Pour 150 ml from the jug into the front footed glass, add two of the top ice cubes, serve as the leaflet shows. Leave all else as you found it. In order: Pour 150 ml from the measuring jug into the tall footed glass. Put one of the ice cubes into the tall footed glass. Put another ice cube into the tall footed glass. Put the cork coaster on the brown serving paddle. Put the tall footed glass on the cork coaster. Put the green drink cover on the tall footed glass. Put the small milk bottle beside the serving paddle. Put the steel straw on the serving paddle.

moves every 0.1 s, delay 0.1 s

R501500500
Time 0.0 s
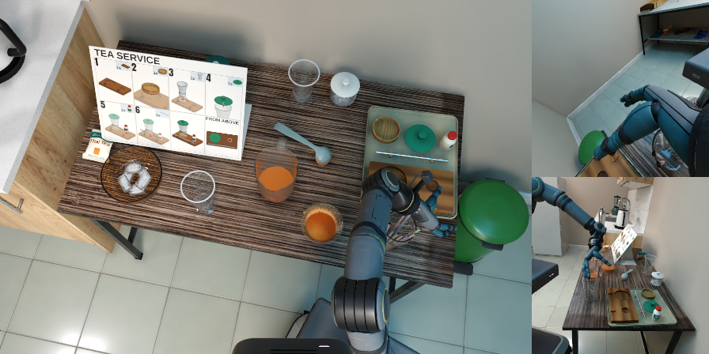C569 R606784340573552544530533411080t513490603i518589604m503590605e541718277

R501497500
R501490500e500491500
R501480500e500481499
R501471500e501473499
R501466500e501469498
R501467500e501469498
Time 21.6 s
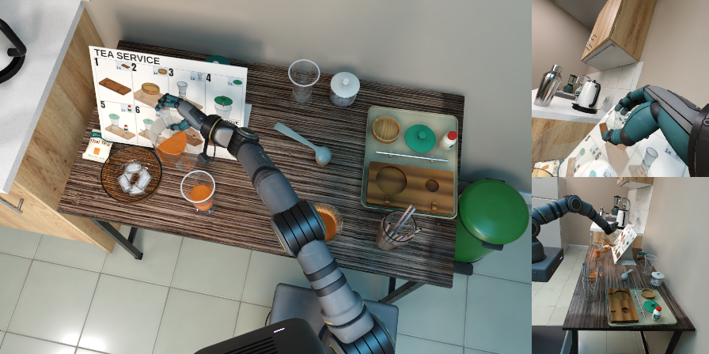C569 R438773399418555516466430563039t513512605i519563605m504565605e516730314

hold
hold
R501499500499500500500
hold
hold
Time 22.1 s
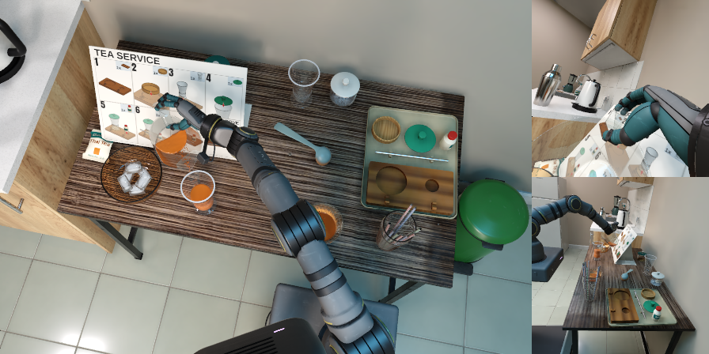C569 R438773399418555516466430563039t513512605i519563605m504565605e516730314

hold
hold
hold
R511498499498502499500
R521498499496505497500e503483492
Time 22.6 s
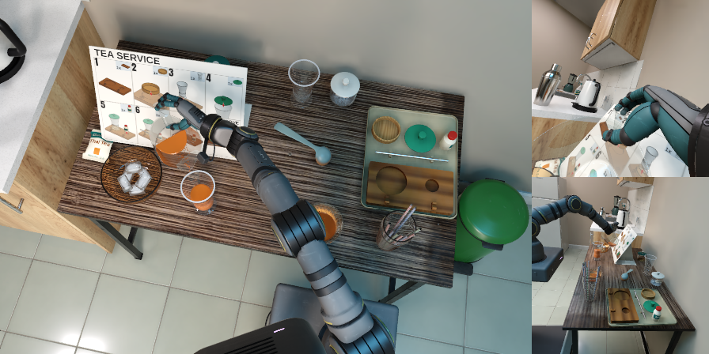C569 R438773399418555516466431564039t513512605i519563605m504565605e516730314

R536499499492509496500
R547500498489512495500
R558503498486515494500
R566505498484517494500t505536488
R569509497482518494500
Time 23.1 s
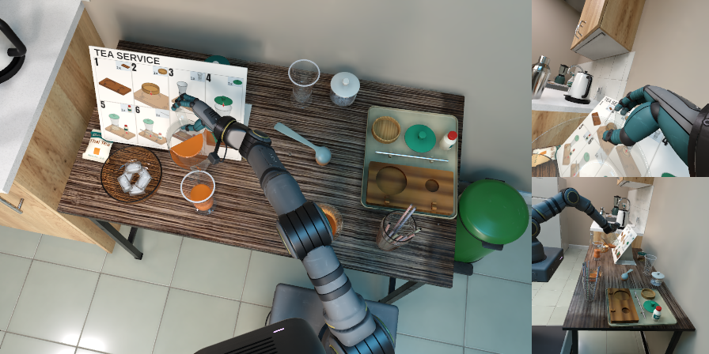C569 R452774398424561520472440575039t513512605i519563605m504565605e521718309

R570512497481518494500
R570516496480518495500e518476486
R569519496480518496500
R568522496479518497500
R566526495479518498500
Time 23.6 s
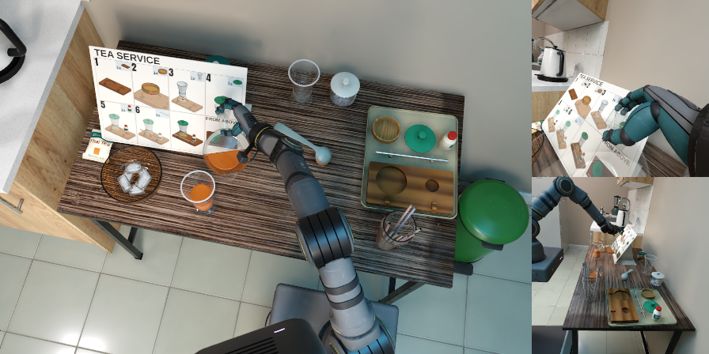C569 R478780397432571520488462592039t513512605i519563605m504565605e528709304

R564530496479517499500
R562534496479517500500
R558537497480516500500
R552539498481515501500
R541539499485511501500
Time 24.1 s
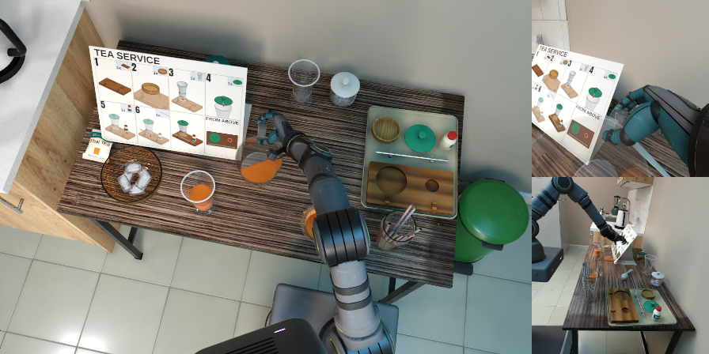C569 R501792395437576515510488599039t513512605i519563605m504565605e535709305

R529538499489508501500e502515516
R517534500
R509529500
R504523499
R503519499499501500500t506536488i498476493
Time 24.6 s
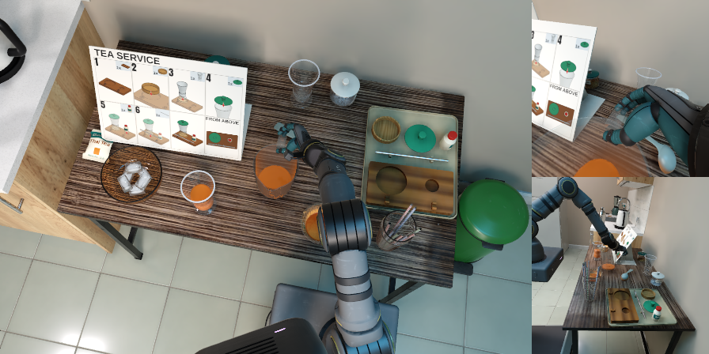C569 R510806395437577512518500598039t512512605i519563605m504565605e535714311

R501512499
hold
hold
hold
R501500500
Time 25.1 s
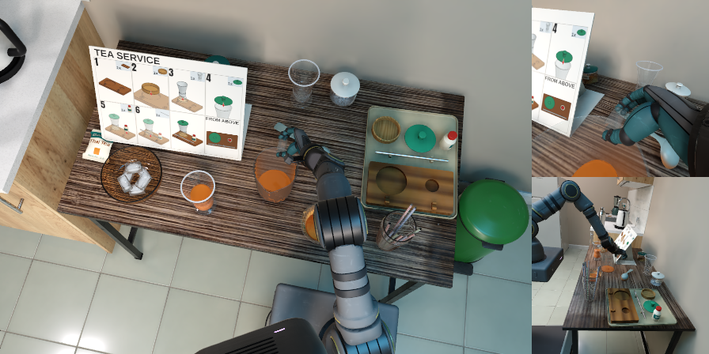C569 R511810395437577512519500598039t514512605i518563605m504565605e534716312

hold
R501500500t504528493i499481495m500492498
Rt501510499i499494499m500497500
Rt500499500i500501500m500501500
Rt500499500i500501500
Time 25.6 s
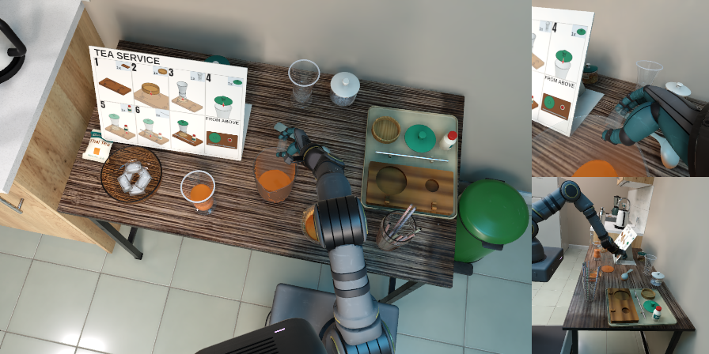C569 R511810395437577512519500598041t514511605i518564605m504566605e534716312

Rt500499500i500502500m500502500
Rt500499500i500502500m500502500
Rt500494499i500505500m500506500
Rt499490499i500510500m500511500
hold
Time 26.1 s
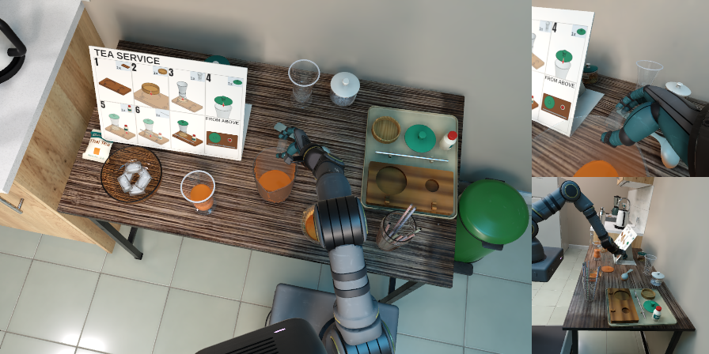C569 R511810395437577512519500598050t514507604i518569605m504571605e534716312

Rt499496500m500505500
Rm500500499
Rt500501500m500499500
hold
Rt500501500
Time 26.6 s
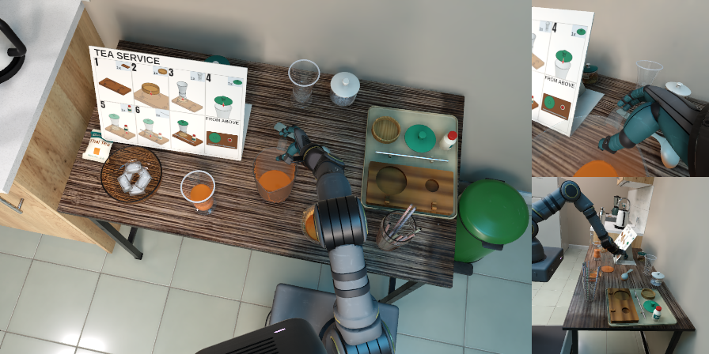C569 R511810395437577512519500598063t513501604i518576605m503577605e534716312

hold
hold
hold
hold
hold
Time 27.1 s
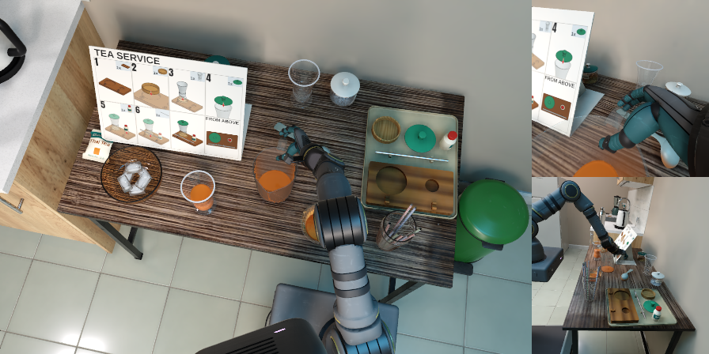C569 R511810395437577512519500598062t513502604i518576605m503577605e534716312

R500500500
hold
hold
hold
hold
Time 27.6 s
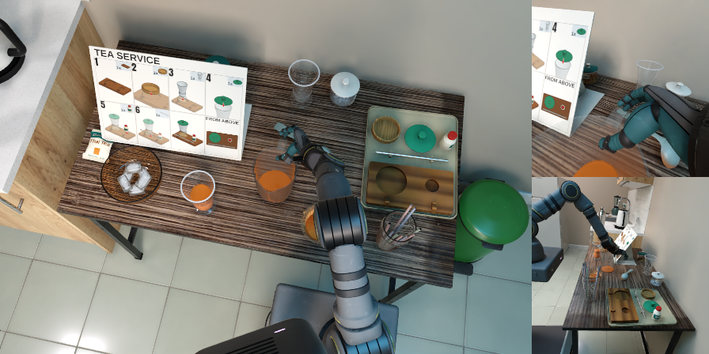C569 R510810395437577512519500598062t513502604i518576605m503577605e534716313

R504489500
R508479499
R514467498
R518462497
R519463496
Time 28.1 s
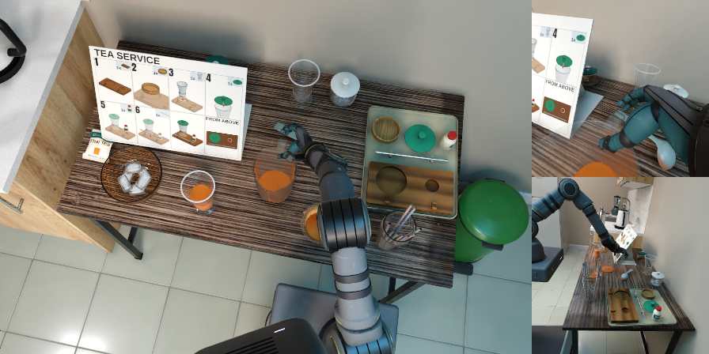C569 R513804395437577512519500598062t513502604i518576605m503577605e537712309

R518468497
R512478497
R508488499
hold
hold
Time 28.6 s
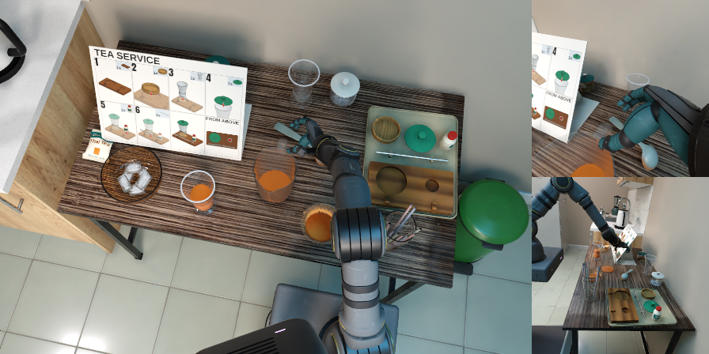C569 R518795393437577512519500598062t513502604i518576605m503577605e540707305

hold
hold
Ri499501500m500499500
Rt500497500i498504500m500490499
Rt500493500i497508499m500473486
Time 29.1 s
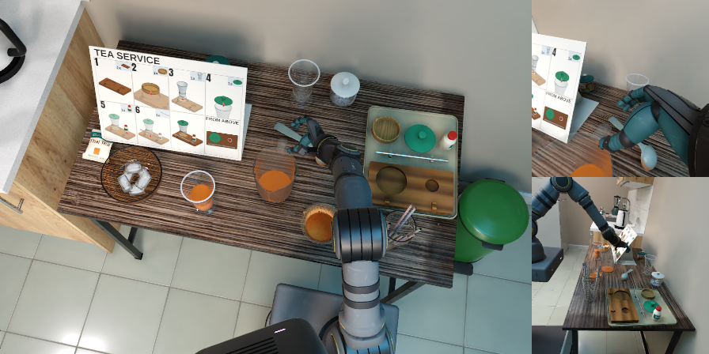C569 R518795394437577512519500598062t513502604i518577605m503576605e540707305

Rt500490500i496511499m501463467
Rt500491499m502472462
Rt500494499i498505499m501487472
hold
Rm500499495
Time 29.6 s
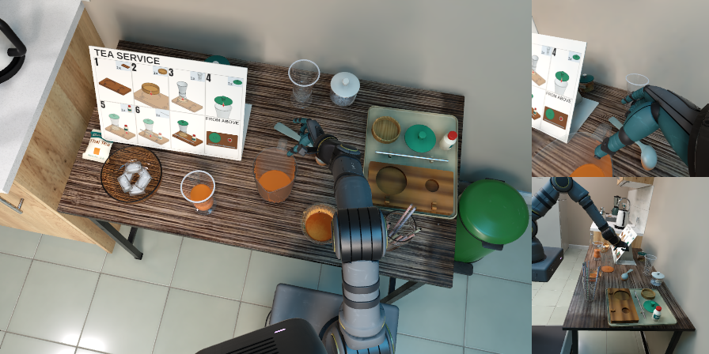C569 R518795394437577512519500598060t512490603i513589604m505537565e540707305

hold
B499503500
B497511500
B494523500
B492535500
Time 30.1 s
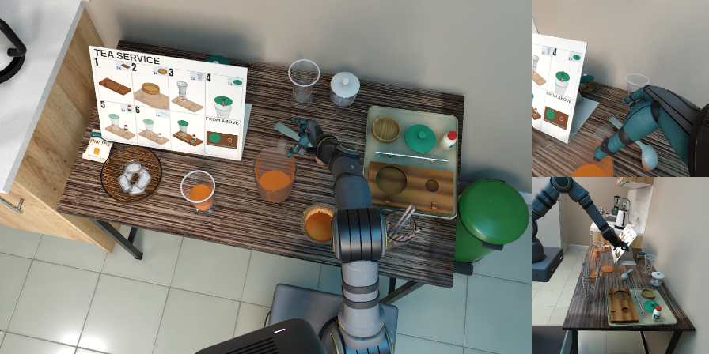C569 R516795393437577512519500598061t512489603i513589604m505537562e536707304

B489547500
B487556500
B484563500
B483567500
B483568499
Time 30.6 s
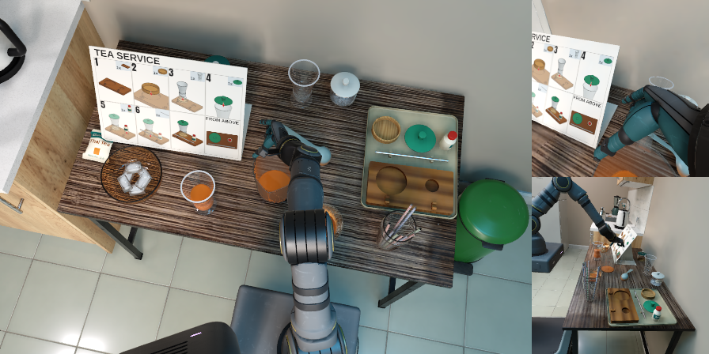C569 R489795392437577512519500598061t512489603i513589604m505537562e507707303

B484567499
B485564500
B486559500
B488550500
B490540500
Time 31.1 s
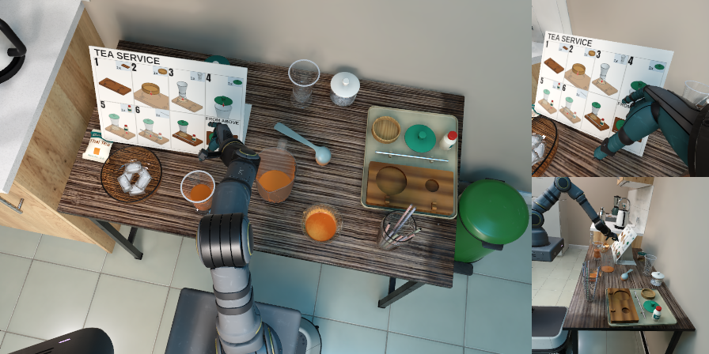C569 R456795391437577512519500598061t512489603i513589604m505537562e476707302

B493528500
B496515500
hold
hold
hold
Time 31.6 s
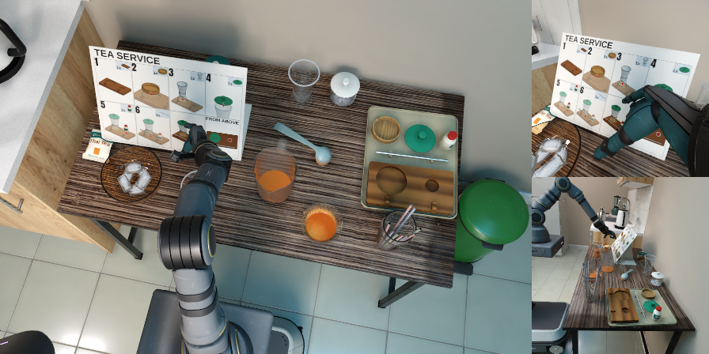C569 R446795391437577512519500598061t512489603i513589604m505537562e468707302

hold
hold
hold
R500500499i500499500
R495505493500502499500t500506501i499494501
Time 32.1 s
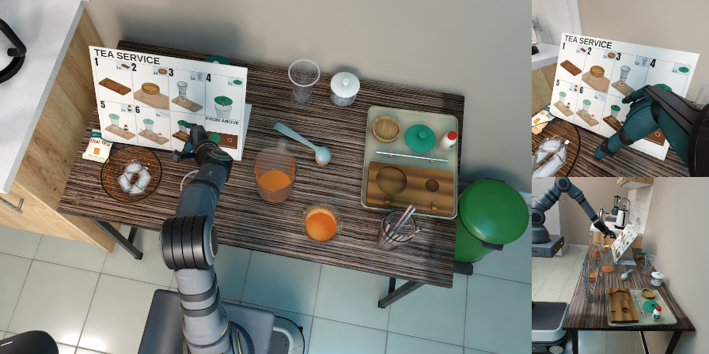C569 R446795391437577512519500598061t512489603i513589604m505537562e468707302

R489511486500504498500t500512501i499489501
R480520475499508496500t500512501i500485501
R472528467498511494500t500513500i500486500
R463533460497514491500t500512500i500487500
R458534458496516488500t500513500i500494500e430507472
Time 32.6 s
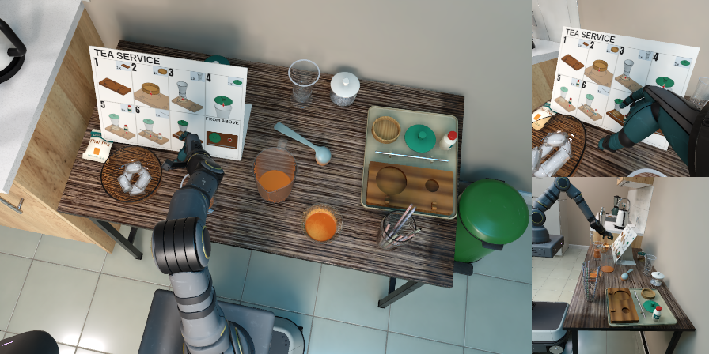C569 R440801384441579516527500596037t513504604i513571605m505537562e460706299

R453530465494515484500t500506500i500495500
R450523477493512481500t500504500i500496500
R449515492493505479500t500502500i500497500
R451510505492498479500i500497500
R457507515493492479500t501512498i501487498m500500498
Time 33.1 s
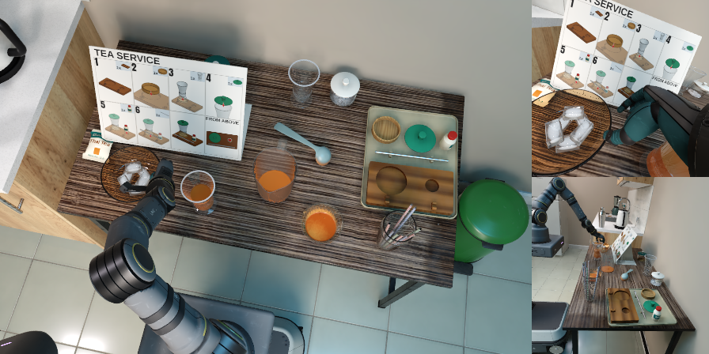C569 R423811374462591516541500591024t512514605i513564605m505537562e435713288

R463506521493488480500t500502500i500497500m501500500
R470507522494484481500t500499500i500503500m500500501
R474507522495483482500m500500501
R479508520497482483500
R481509519498481484500
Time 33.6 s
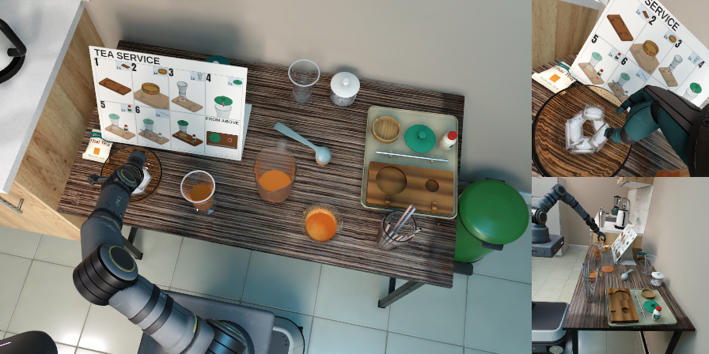C569 R410815381485599504525500597021t513516604i513563605m505537562e430722293

R484509516498482485500
R486509513499483486500
R490507510499486489500
R494506507500489492500
R496503505
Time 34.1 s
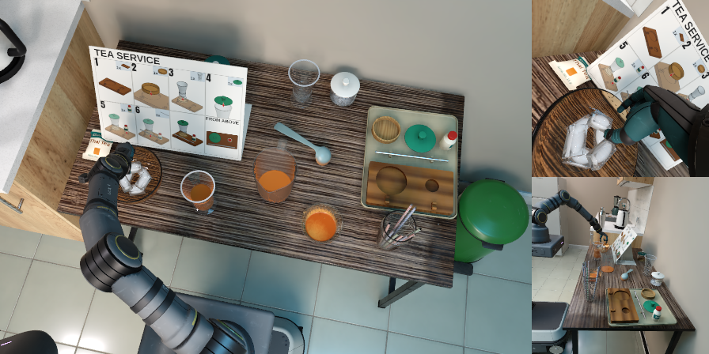C569 R405818386504600500503500600022t513515604i513564605m505537562e430729299

hold
R500500501500499499500
hold
hold
hold
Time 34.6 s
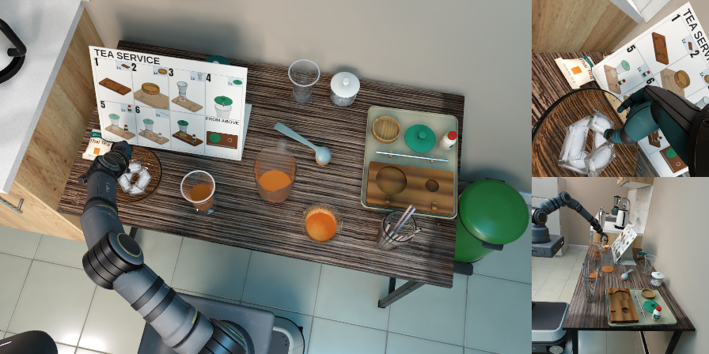C569 R404819387507600500499500600022t513515604i513564605m505537562e430730299

hold
R502507500
R503515500
R504520500
R504521500
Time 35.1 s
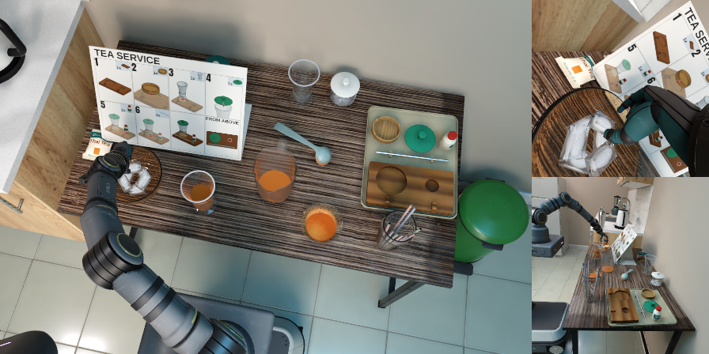C569 R404821387507600500499500600022t513515604i513564605m505537562e429732300

R504519500
R503517500
R503516500
R502516500
R502515500
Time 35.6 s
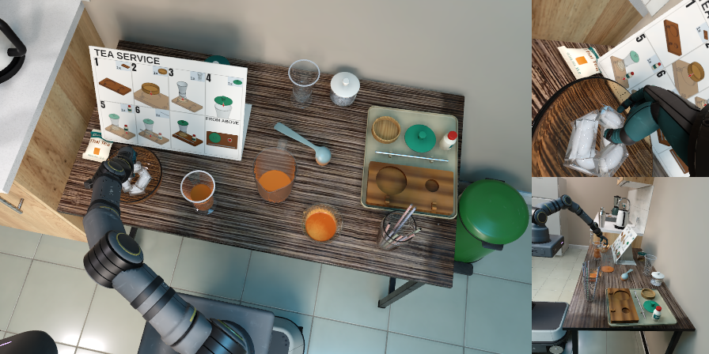C569 R405828387507600500499500600022t513515604i513564605m505537562e428736301

R502514500
R502510500
hold
hold
Rm500500501
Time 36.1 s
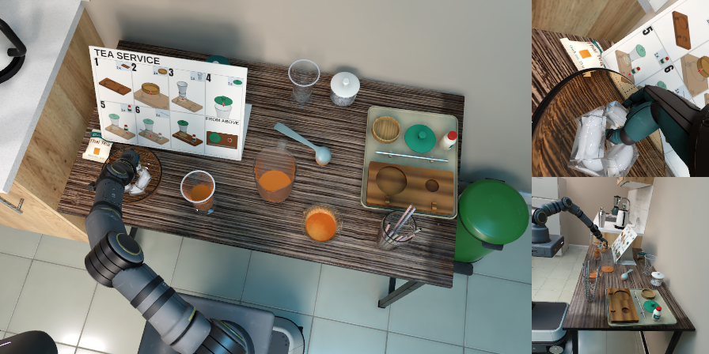C569 R406832387507600501499500600022t513515604i513564605m505537562e428739302

hold
hold
R501503500
Rt500503500i500498500
Rt500505500i500496500
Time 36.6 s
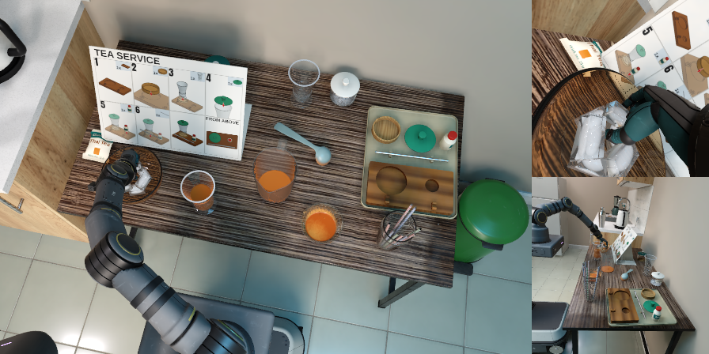C569 R406832387507600501499499600022t513515604i513564605m505537561e428739302

R501504499
Rt500504500i500496500
Rt500504500i500496500
Ri500501500
Rt500504500
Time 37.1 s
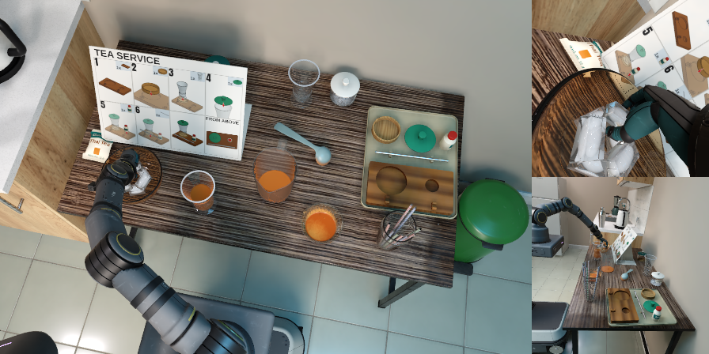C569 R406832388507600501499499600014t513521604i513560605m505536561e428739302

Rt500504499i500495499m500500501
Rt501513497i501485497m500500499
Rt502521493i503477493m500500498
Rt502522492i503478493m500500498
Rt502523491i503480493m500500498
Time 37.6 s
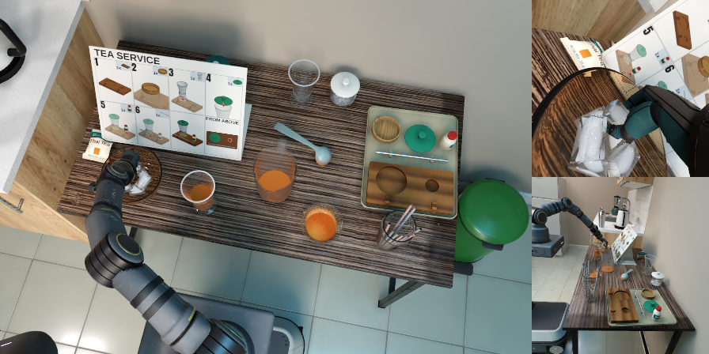C569 R406833387507600500499500600008t514525604i513554604m505537557e427739302

Rt501523491i503483494m500500498
Rt499521492i503485494m500500499
Rm500499500
Rm500499501
hold
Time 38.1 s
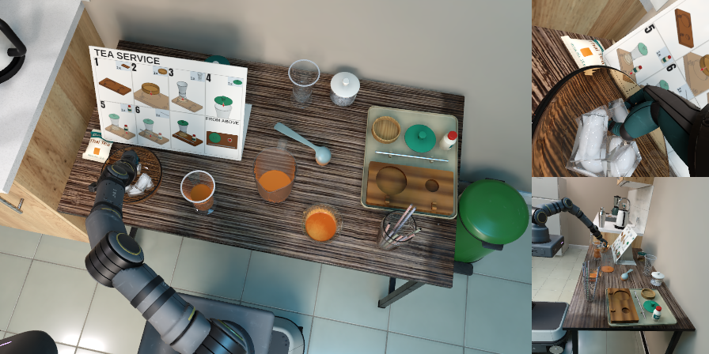C569 R406833387507600500499500600004t516528603i515550604m505539551e428739302

R501497500
R501491500
R501483500
R502476499500501500500
R505471498500502500500
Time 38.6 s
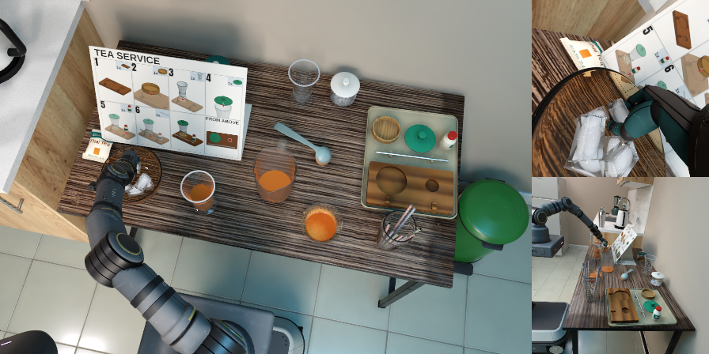C569 R406831387507600500499500600004t516528603i515550604m505539551e428737301

R512466494500506501500
R520461491500510502500
R531457485500516502500
R541455481500520502500
R549456477500523503500t497518493
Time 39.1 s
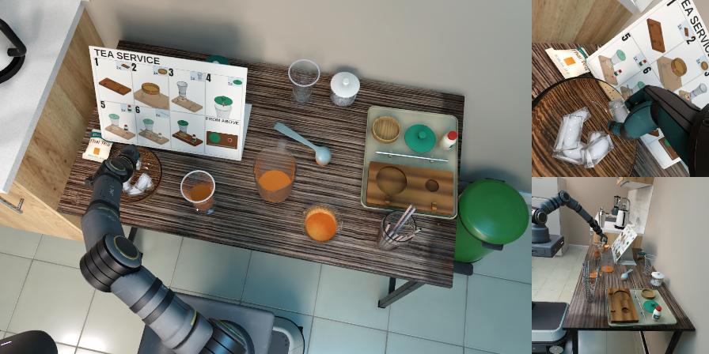C569 R412817384505600500510499600004t516528603i515550604m505539551e430725295

R554458475500524503500
R557460473500524503500
R559463472500524503500
R561467471501524503500
R562471471501524503500
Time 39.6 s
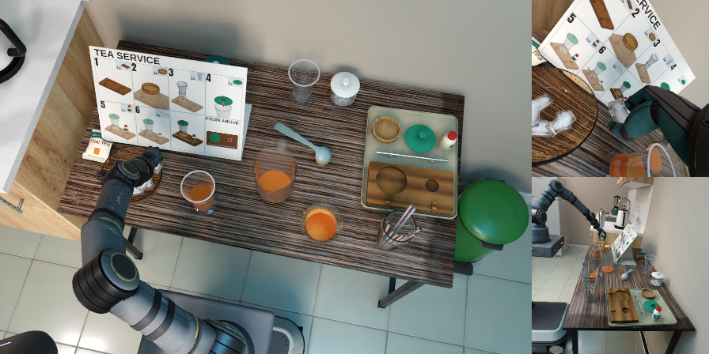C569 R431802375501600500539500592004t514527603i515550604m505539551e435710284

R560479473501523502500
R555487475501521502500
R546494480501517501500
R535499485501513501500
R522501491
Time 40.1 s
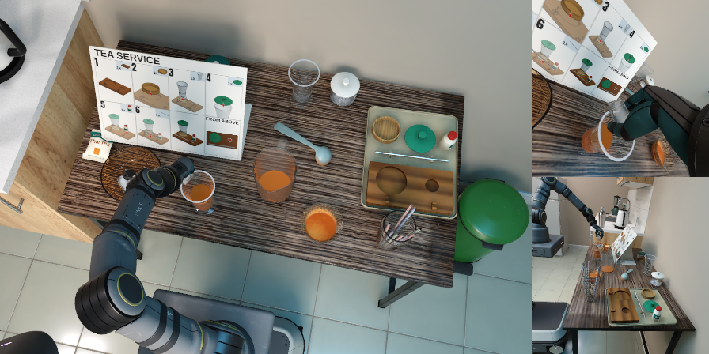C569 R451795365498600502562500578004t514527603i515550604m505539551e439704276

R512501495
R506500498500502500500
hold
hold
hold
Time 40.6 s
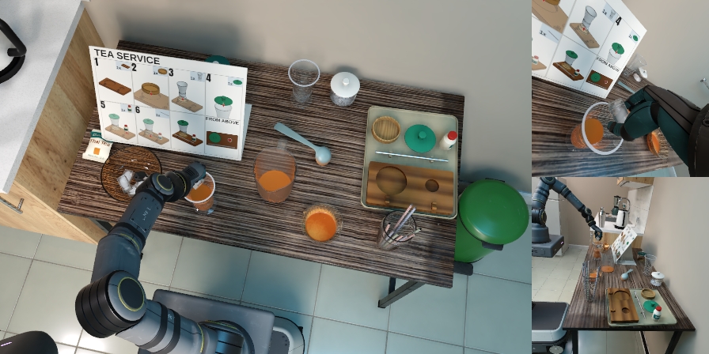C569 R455796363497600503566500575004t514527603i515550604m505539551e439704276

hold
R501507500
R502514500
R502520500
R502521500
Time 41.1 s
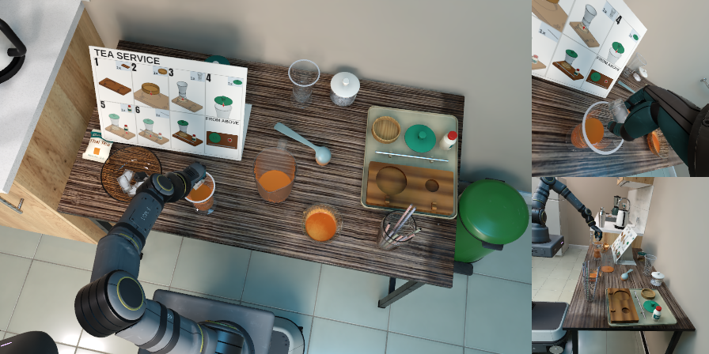C569 R456798363498600503566500575004t514527603i515550604m505539551e438705277

R502520500
R501518500t500514496i501489496m500500501
R502512500t500505499i500496499
R501507500t500499500i500501500
Rt500499500i500501500
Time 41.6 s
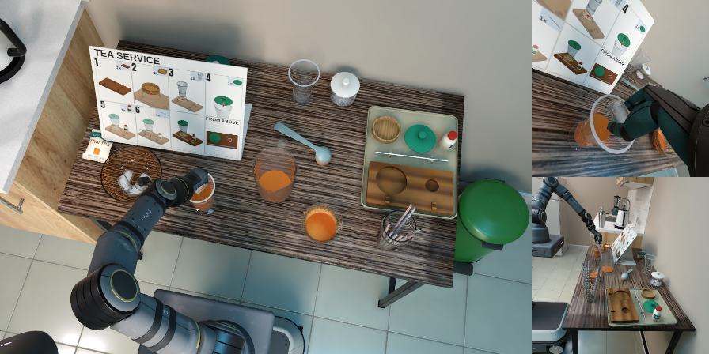C569 R456805363498600503566500575006t514526604i515551604m505539551e435709280

Rt500499500i501501500
Rt500499500i500502500
Rt500494500i500506500m500499502
Rt499492501i499509501m500499504
Ri498508501m500498507
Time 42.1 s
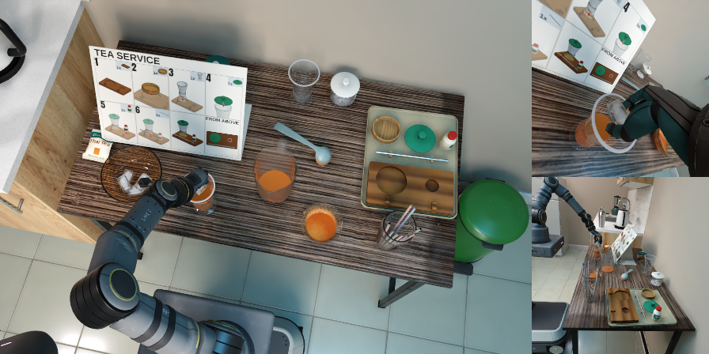C569 R456805363498600503566500575013t514521604i515556604m505538553e435709280

Rm500500505
Rm500500505
Rm500500504
Rt499500500m500499504
hold
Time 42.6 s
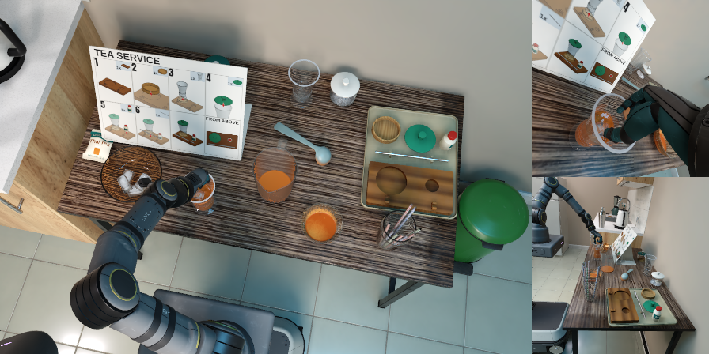C569 R456805363498600503566500575021t513516605i513563605m505537561e435709280

Rm500500501
hold
hold
hold
hold
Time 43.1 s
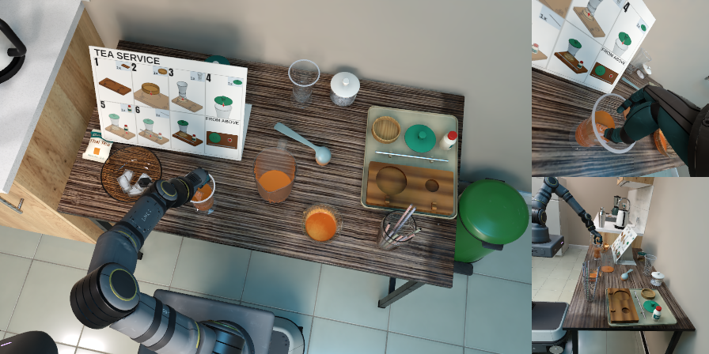C569 R456805363498600503566500575021t513516605i513563605m505536562e435709280

hold
R501492501
R501485501t500499500i500501500
R501476501
R501471501
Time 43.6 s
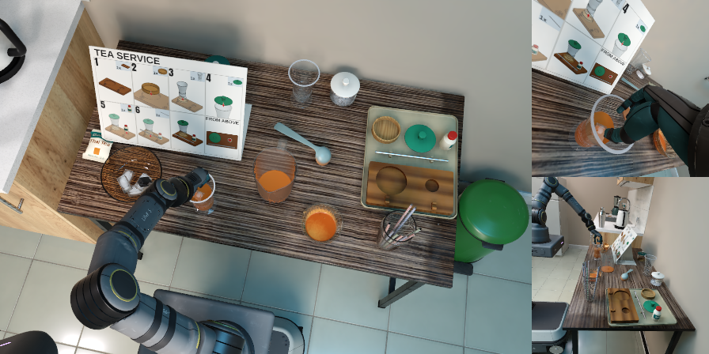C569 R456803363498600503566500575021t513516605i513563605m505537562e436707279

R500472502
R501476503
R501484503
hold
hold
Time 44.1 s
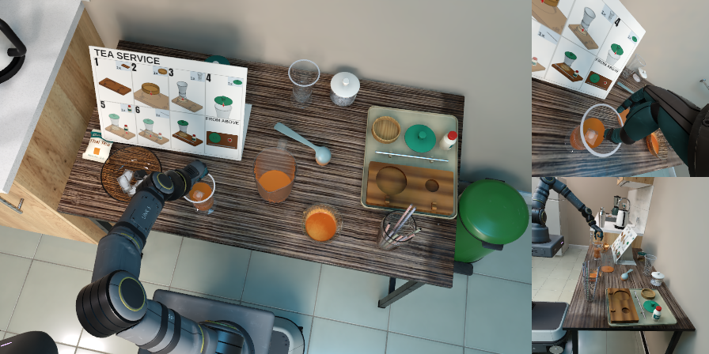C569 R456794364497600503566500575022t512515605i513564605m505537562e440703276

hold
hold
B500501500
B499506500
B498517500
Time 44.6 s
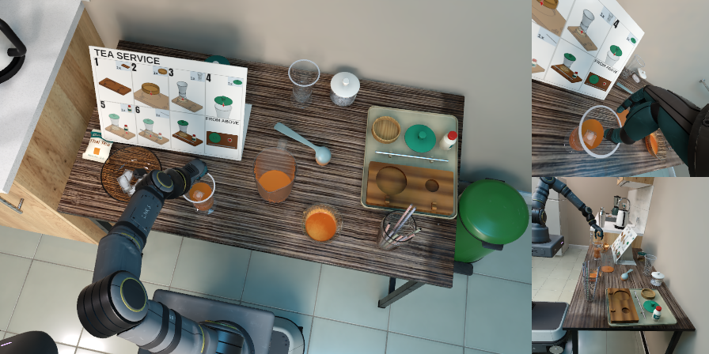C569 R456793364497600503566500575022t512515605i513564605m505537562e439703276

B496531500
B495543500
B493553500
B492561500
B491567499
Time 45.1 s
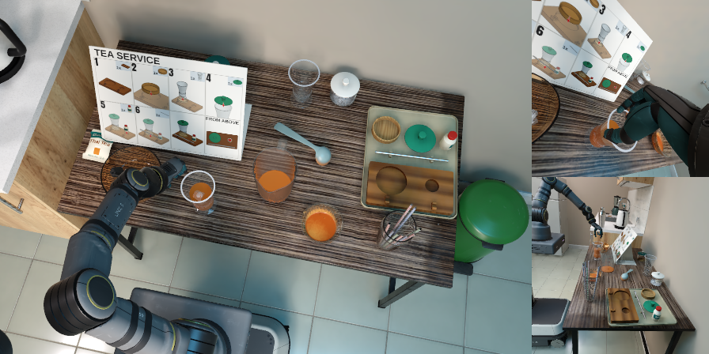C569 R437793365497600503566500575022t512515605i513564605m505537562e417703277

B491569499
B492569500
B492566500
B493560500
B493552499
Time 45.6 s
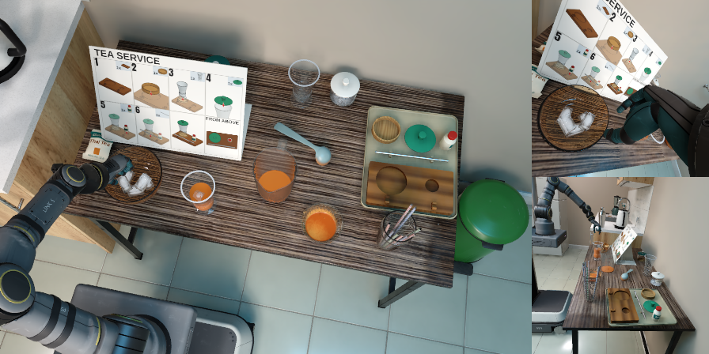C569 R403794368498600503566500575022t512515605i513564605m505537562e384703280

B495542500
B496531500
B498517500
hold
hold
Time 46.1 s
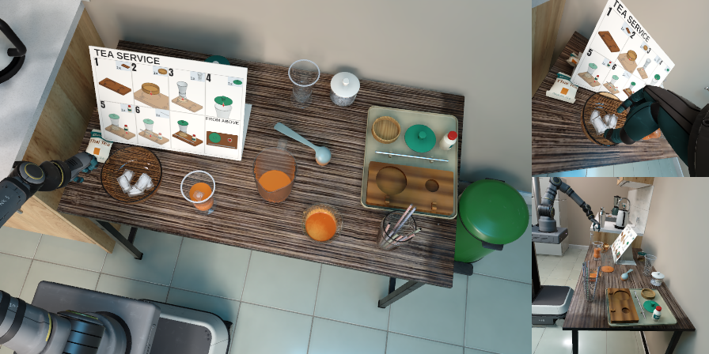C569 R386793369498600503566499575022t512515605i513564605m505537562e371703281

hold
hold
R505508504499503499500
R512518507498506498500
R521532512497511497500
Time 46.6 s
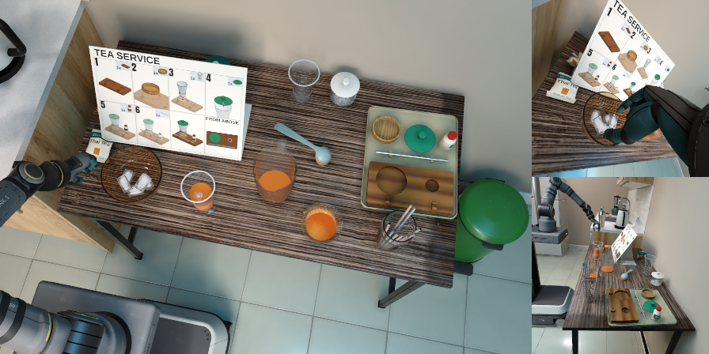C569 R387794370498600502567500574022t512515605i513564605m505537562e370705283

R526543516495514496500
R527550516495516496500
R525553514495516496500
R520547511496513497500
R515538507497509498500
